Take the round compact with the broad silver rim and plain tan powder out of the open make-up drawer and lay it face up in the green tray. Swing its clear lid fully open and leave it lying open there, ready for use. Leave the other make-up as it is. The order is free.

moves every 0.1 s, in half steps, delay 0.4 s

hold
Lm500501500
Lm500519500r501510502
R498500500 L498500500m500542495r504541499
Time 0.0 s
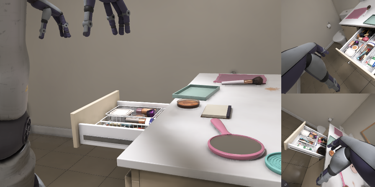C513 R475500438500600499558500581106t516488636i528615637m506616638r482616634 L413502532499600499442499419106t517512636i528385637m506384638r482384634

Lm500565476r506569479
R500500500 Li500501500m500560461r505569459
Lr503542463
hold
Lr500505490
Lr500504491
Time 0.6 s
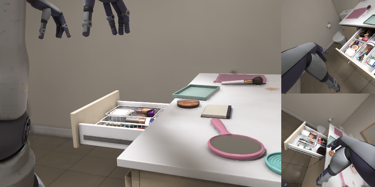C513 R475500438500600499558500581106t516488636i528615637m506616638r482616634 L413502532499600499442499419090t517512636i528385637m506426633r486424633

hold
Rr501490502
Rr504459498
Rr506431479
Rr505431459
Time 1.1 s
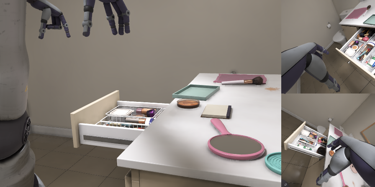C513 R475500438500600499558500581106t516488636i528615637m505616638r482616634 L413502532499600499442499419071t517512636i528386637m506463599r489468592

Rr503458464
Rr501482473
Rr500495488
Rr500497492 Li500501500
L526514505500504500500t500494501i499509501
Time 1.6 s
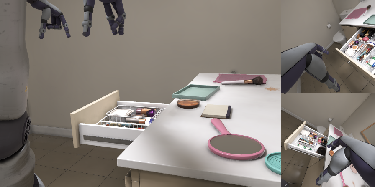C513 R475500438500600499558500581106t516488636i528615637m506616638r488549617 L413502532499600499442499419071t517512636i528386637m505464599r489470588

L563538513500508500500t500489501i499515501
L587556519500510500500t500488501i499514501
L593560519502512498500t500488500i499512500
L591558517502512498500t500489500i499511500
L593558517502512498500t500488500i499510500
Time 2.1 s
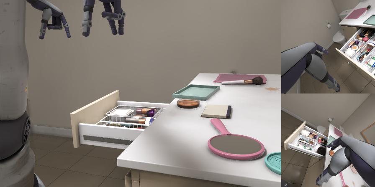C513 R475500438500600499558500581106t516488636i528615637m505616638r489531589 L415503533500600499441499419069t517511636i528389638m506464599r489470588

L591556517500512498500t500488500i499511500
L589556519500512498500t500489500i499511500
L591558519502512498500t500490500i499512500
L591556519502512498500t500491500i499513500
L593558519502512498500t500491500i499513500
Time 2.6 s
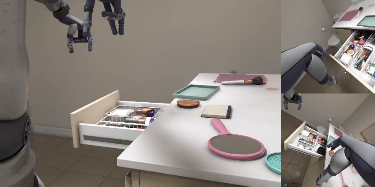C513 R475500438501600499558500581106t516488636i528615637m505616638r489531588 L439519538500600500432500426039t517492637i526409638m505464599r489470588

L589556519502512498500t500490500i500507500
L591558517502512498500t500489500i500505500
L589558517502512498500t500500499i500504499m500500499
L583562517500512498500t501491497i499513496m500501497r500500497
L569564516500512498500t500498500i500501500m500500499r500499500
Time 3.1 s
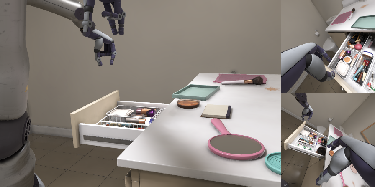C513 R475500438501600499558500581106t516488636i528615637m506616638r489531588 L464535543500600500424501435015t517477637i524428639m506464599r489470588

L553570513502510498500i500497501m500500501r500500501
L541580510t499500502
L526584507t500496499i500503499m500501500r500501500
L516592503t500498500i500499500m500499500
L506594502m500499500
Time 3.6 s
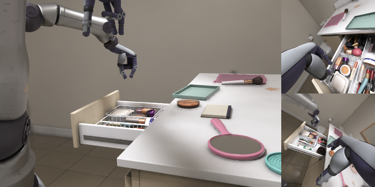C513 R475500438501600499558500581106t516488636i528615637m505616638r489531588 L487551548501600500417501444000t517466635i523440636m505464597r489469587

L502594502r500499500
L500570500
L500530500m500501500
hold
hold
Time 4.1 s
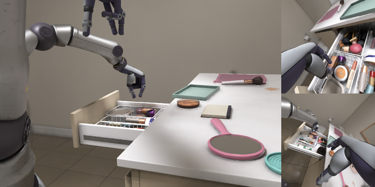C513 R475500438500600499558500581106t516488636i528615637m505616638r489531588 L494575549502600501416502446000t517465637i524434638m506463598r489470588

hold
hold
hold
L502498500
hold
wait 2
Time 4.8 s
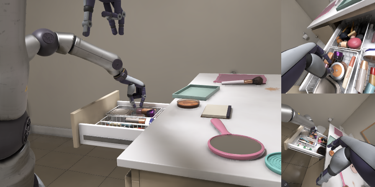C513 R475500438500600499558500581106t516488636i528615637m506616638r489531588 L494585549502600501416502446000t517465637i524433638m506464599r489469588

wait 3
L498520502500496500500
L496540506500494500500
L494550506500492500500
L496544504500492500500
L498528502
hold
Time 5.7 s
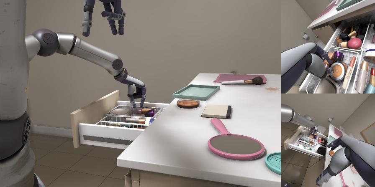C513 R475500438500600499558500581106t516488636i528615637m506616638r489531588 L494586549502600501417503445000t517465637i524433638m506464599r489469588

hold
L500498500t500502500i500497500
L500494500t500508500i501490500
Lt500515500i502486500
Lt500517500i502484500
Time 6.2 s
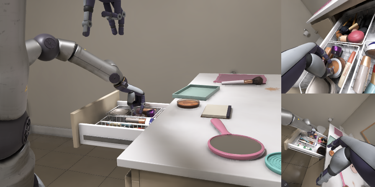C513 R475500438500600499558500581106t516488636i528615637m505616638r489531588 L493594550502600501419502441000t517466637i524433638m506464599r489469588

Lt500518500i502484500
Lt500514500i501487500
hold
hold
hold
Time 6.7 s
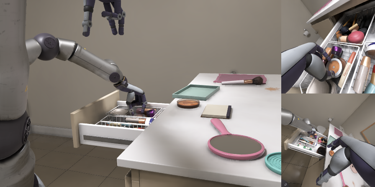C513 R475500438500600499558500581106t516488636i528615637m506616638r489531588 L493594550502600501419502441020t517478637i525419638m506464599r489469588

Li500499500
hold
hold
hold
hold
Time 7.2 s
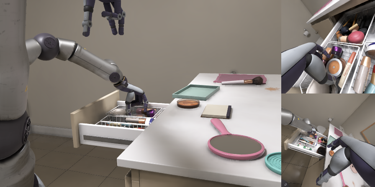C513 R475500438500600499558500581106t516488636i528615637m506616638r489531588 L493594550502600501419502441041t517492637i526406638m505464599r489469588

hold
L500502496500502500500
L499506490500504500500
L498512492500504500500
L498516496
L500518498
L500518498
L500512500
hold
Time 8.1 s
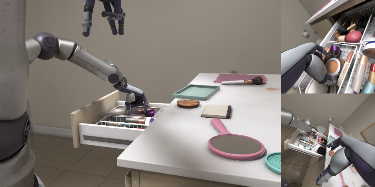C513 R475500438500600499558500581106t516488636i528615637m505616638r489531588 L493595549502600501418502443041t517492637i526406638m505464599r489469588

hold
Lt501501499
hold
hold
Lt500497500i500503500
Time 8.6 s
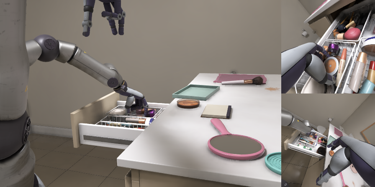C513 R475500438500600499558500581106t516488636i528615637m505616638r489531588 L493598549502600501418502443041t516492637i526406638m505464599r489469588

Lt500494501i500505500
hold
Lt500497500i500502500
Lt500492500i499508500m500501497r500501497
Lt501487499i499513499m500502495r500502495
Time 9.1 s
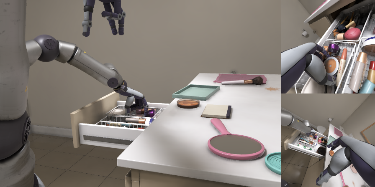C513 R475500438500600499558500581106t516488636i528615637m506616638r489531588 L493598549502600501418502443040t517491636i526407638m505464599r489469588

Lt501486499i499514499m500502495
Li499514499m500502495r500501495
Lm500502495r500501495
Lm500502495r500501495
Lm500502495r500501495
R502502502500502502500t500503501i500497501m500497500 Lm500501495r500501495
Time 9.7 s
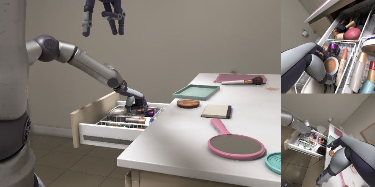C513 R475500438500600499558500581106t516488636i528615637m506616638r489531588 L493598549502600501418502443036t516489637i526408638m506466594r489471584

R503506510495508514500t500509501i499491501m500491500 L504498498m500501495r500501495
R507508516491514526500t500511501i499489500m500488500 L506490496m500501495r500500495
R509510521490516530500t500512500i499490500m500488500 L506476496
R509512519490516528500t500511500i499491499m500488500 L500458498m500500496r500500497
R509512519490518528500t500511500i499489500m500488500 L492432494
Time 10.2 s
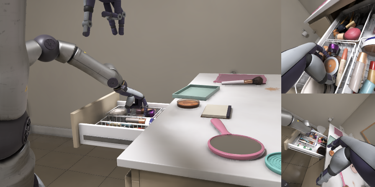C513 R475500438500600499559501581106t517488636i528614637m506615638r489531588 L493598549502600501418502443034t516489637i526408638m505468587r489472576

R509510519490518528500t500513500i499489500m500488500 L485412485
R509512519490516530500t500512500i499488500m500488500 L481398481t503487499m500499498
R509514519490516530500t500510500i499489500m500488500 L479400481
R509512519490518528500t500510500i499488500m500488500 L477410477498498500500
R509512519490518528500t500509500i499488500m500488500 L475418473494496498500
